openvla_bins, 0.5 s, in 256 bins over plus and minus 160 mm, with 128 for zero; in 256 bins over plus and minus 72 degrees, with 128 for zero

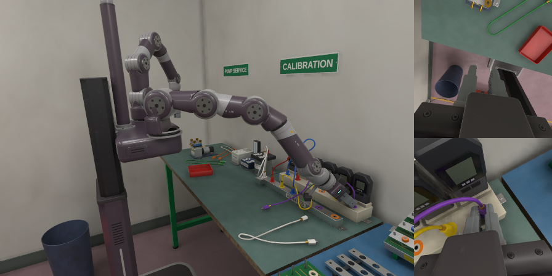R 522 232 873, 77 59 23, 8 26 -96, 12. L -184 -138 1486, 6 97 25, 51 19 -84, 23. Base. Camera 533, -5 -97 -25

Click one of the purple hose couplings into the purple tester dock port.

132 117 125 128 128 124 0 130 128 128 128 128 128 62 128 128 128
